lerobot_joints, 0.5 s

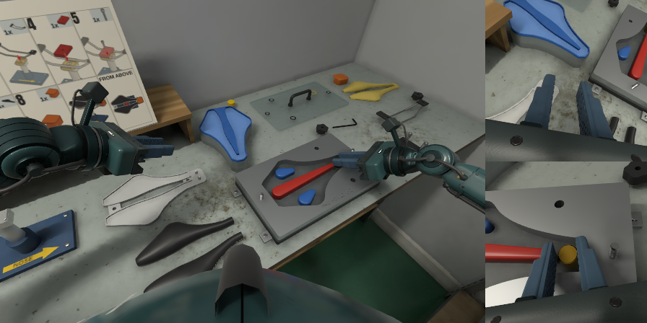R joints 30 60 -43 93 -83 34 -41, 545 -269 872, 58 58 -57, 70 -71 -1, 23. L joints 25 60 -27 133 -123 55 16, 451 162 1009, 63 -53 -57, -65 -76 1, 25. Torso joints 403. Base. Head 0 47. Camera 109 0 1331, 68 0 -73, 0 -100 0
{"right_j1.pos": 29.7, "right_j2.pos": 59.9, "right_j3.pos": -43.5, "right_j4.pos": 93.0, "right_j5.pos": -83.3, "right_j6.pos": 33.8, "right_j7.pos": -41.0, "right_grip.pos": 21, "left_j1.pos": 25.2, "left_j2.pos": 59.7, "left_j3.pos": -27.4, "left_j4.pos": 133.2, "left_j5.pos": -122.9, "left_j6.pos": 55.2, "left_j7.pos": 15.6, "left_grip.pos": 23, "t1.pos": 403.0, "forward.pos": 0.0, "left.pos": 0.0, "turn_left.pos": 0.0, "pan.pos": -0.1, "tilt.pos": 47.0}

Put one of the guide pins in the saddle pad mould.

{"right_j1.pos": 36.5, "right_j2.pos": 64.9, "right_j3.pos": -41.3, "right_j4.pos": 94.4, "right_j5.pos": -83.8, "right_j6.pos": 40.3, "right_j7.pos": -32.2, "right_grip.pos": 34, "left_j1.pos": 25.2, "left_j2.pos": 59.7, "left_j3.pos": -27.4, "left_j4.pos": 133.2, "left_j5.pos": -122.9, "left_j6.pos": 55.2, "left_j7.pos": 15.6, "left_grip.pos": 23, "t1.pos": 403.1, "forward.pos": 0.0, "left.pos": -0.1, "turn_left.pos": 0.0, "pan.pos": -0.1, "tilt.pos": 47.0}
